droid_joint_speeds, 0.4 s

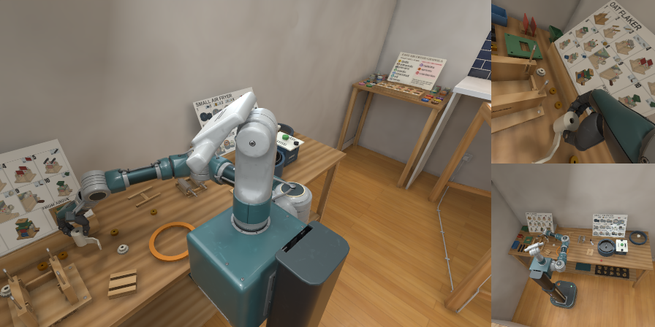R joints 86 -2 -90 72 63 -59 39, 584 245 131, 1 0 -100, 76 65 1, 28, tips 15 24 124, 24 68 126, 6 66 125, -10 40 60, -21 40 54. Torso joints 676. Base. Camera -194 285 815, 57 -60 -55, -70 -71 5

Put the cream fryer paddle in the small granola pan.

[0.24, 0.19, 0.28, 0.14, 0.36, -0.23, -0.39, 0.86, 0.000, 0.000, 0.000, 0.000, 0.000, 0.000, 0.000, 0.000, 0.000, 0.000, 0.002, -0.003, -0.001, 0.002, -0.004, 0.001, 0.000, 0.000, 0.000]
